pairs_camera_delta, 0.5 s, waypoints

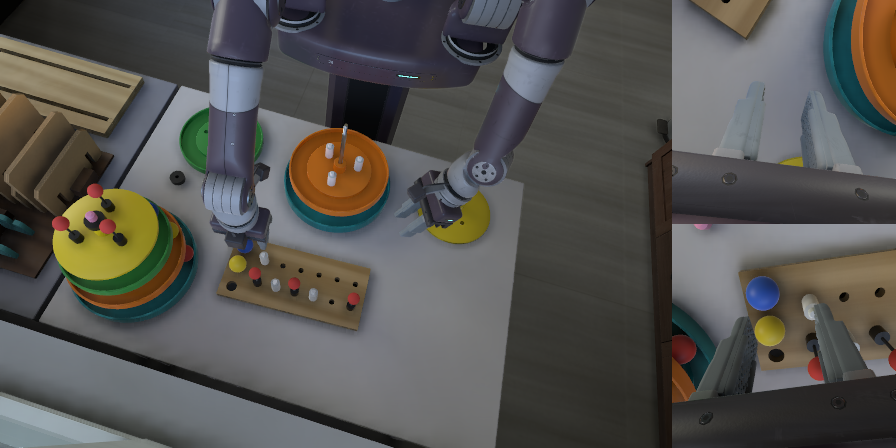R -171 28 841, -5 34 94, 98 20 -2, 48. L 141 -3 862, -49 44 75, -18 -90 41, 32. Base. Camera 887, 8 -43 -90

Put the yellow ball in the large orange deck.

R: position x=-31 y=+39 z=+18 rotation rx=-4.1 ry=-4.3 rz=-8.0 | L: position x=+0 y=+0 z=+0 | base forward=+0 left=+0 turn_left=+0.0
